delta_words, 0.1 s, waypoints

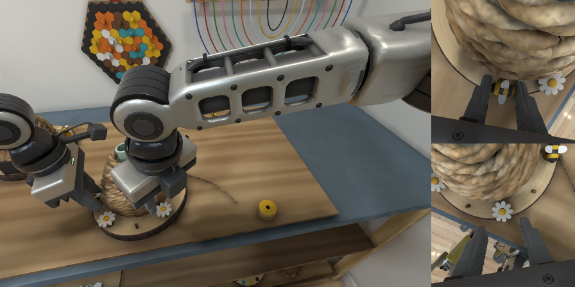R -95 312 202, -13 99 11, 66 0 75, 40. L -252 362 233, 16 99 7, 40 0 -92, 28. Base. Head 10 42. Camera 420, 0 67 74, 100 0 0

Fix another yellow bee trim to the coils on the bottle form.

R right 0 L right 0 tipaway 0 open 10 B500500500 E501497
